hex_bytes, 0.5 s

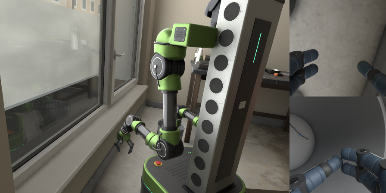R 284 724 1508, -29 72 63, -30 -69 65, 0, tips 0 -3 143, 12 12 143, -12 11 143. L -66 728 1115, 10 99 9, -98 9 19, 54, tips 0 36 145, 12 -35 146, -12 -35 147. Camera 967, 3 29 96, 100 -10 0

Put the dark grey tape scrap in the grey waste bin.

8047E9817800800800FFF8007DA81A80081380C80081480D800800800800800800912800800800800800800800800800
